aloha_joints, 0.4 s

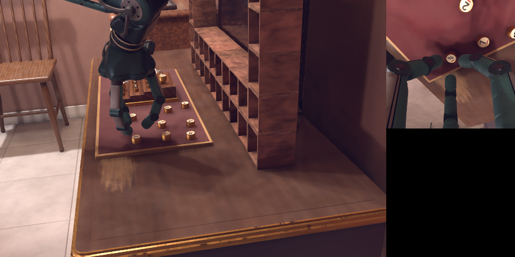R joints 84 23 53 19 -112 29, 147 -345 812, 0 0 -100, -38 -92 0, 29, tips 0 -22 152, 19 11 152, -20 12 152. Torso joints 804. Base. Camera -482 -825 1143, 80 45 -41, 47 -88 -5
[1.474, 0.404, 0.929, 0.334, -1.953, 0.514, 0.19, 0.000, -0.022, 0.152, 0.019, 0.011, 0.152, -0.020, 0.012, 0.152, 0.804, 0.000, 0.000, 0.000]

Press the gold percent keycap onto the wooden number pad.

[1.473, 0.428, 0.815, 0.335, -1.861, 0.501, 0.19, 0.000, -0.022, 0.152, 0.019, 0.012, 0.152, -0.021, 0.012, 0.152, 0.804, 0.000, 0.000, 0.000]
